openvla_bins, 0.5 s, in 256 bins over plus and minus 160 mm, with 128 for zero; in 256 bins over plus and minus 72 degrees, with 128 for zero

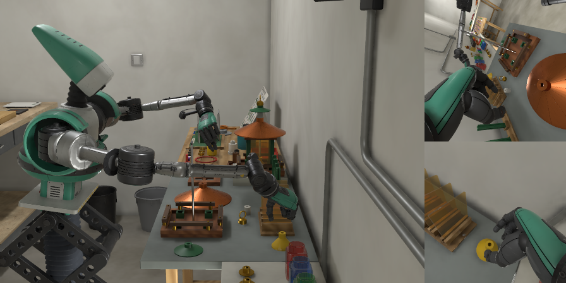R 208 229 1601, -6 80 59, 98 -5 18, 26, tips 15 19 125, 15 75 125, 6 44 74, -10 40 66, -21 39 59. L 4 23 2030, 42 91 1, 24 -12 96, 19, tips 15 -23 125, 15 -70 126, 6 -43 74, -10 -40 66, -21 -39 60. Base. Camera 700, -1 -97 -23

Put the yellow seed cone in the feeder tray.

134 138 133 131 132 129 69 128 128 128 128 128 128 128 128 128 128 128 128 128 128 128 132 124 139 126 129 127 49 128 128 128 128 128 128 128 128 128 128 128 128 128 128 128 128 128 128
